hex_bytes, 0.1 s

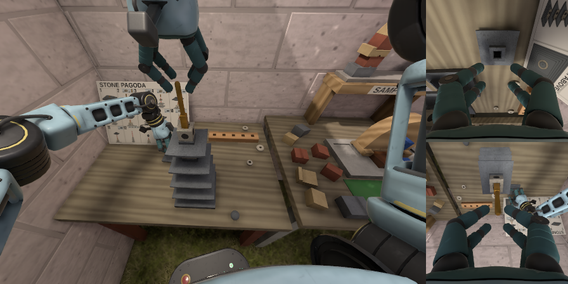R -62 116 269, -1 97 25, -100 -2 3, 23, tips 19 -19 131, 19 20 131, -19 19 131, -19 -19 131. L -173 470 410, 26 97 -3, 10 0 100, 42, tips 18 29 131, 19 -29 131, -19 -29 131, -19 29 131. Base. Camera 1252, 0 73 68, 100 0 0

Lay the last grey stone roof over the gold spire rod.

7AE8077E080080080087C8007CD8008008408008008348008007CD8008008008008008008009F7800800800800800800800800800800800800800800800
